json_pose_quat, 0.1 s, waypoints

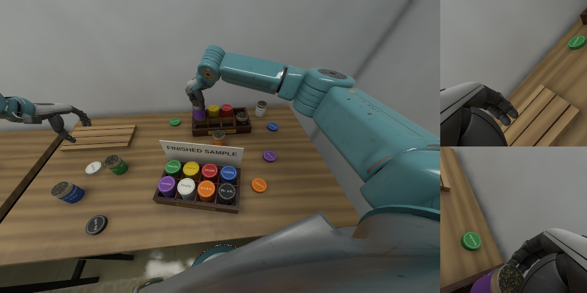R 653 -118 149, 4 -3 -100, 96 26 3, 46, tips 15 16 124, 22 77 125, 4 77 125. L 658 316 143, 0 0 -100, -92 38 0, 65, tips 15 -7 125, 22 -87 125, 4 -86 125. Base. Head -20 51. Camera 140 -26 516, 58 -22 -78, -35 -94 0
{"right": {"position": [0.653, -0.118, 0.149], "rotation": [0.023, 0.607, 0.794, 0.000], "gripper": 0.046, "thumb": [0.015, 0.016, 0.124], "index": [0.022, 0.077, 0.125], "middle": [0.004, 0.077, 0.125]}, "left": {"position": [0.658, 0.316, 0.143], "rotation": [0.002, 0.556, -0.831, 0.001], "gripper": 0.065, "thumb": [0.015, -0.007, 0.125], "index": [0.022, -0.087, 0.125], "middle": [0.004, -0.086, 0.125]}, "base": [0.000, 0.000, 0.000], "head": [-0.352, 0.898]}

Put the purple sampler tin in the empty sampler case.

{"right": {"position": [0.653, -0.118, 0.140], "rotation": [0.012, 0.604, 0.797, 0.006], "gripper": 0.030, "thumb": [0.016, 0.024, 0.123], "index": [0.021, 0.070, 0.124], "middle": [0.005, 0.076, 0.125]}, "left": {"position": [0.657, 0.316, 0.144], "rotation": [-0.002, 0.556, -0.831, 0.004], "middle": [0.003, -0.087, 0.125]}, "base": [0.000, 0.000, 0.001], "head": [-0.348, 0.898]}
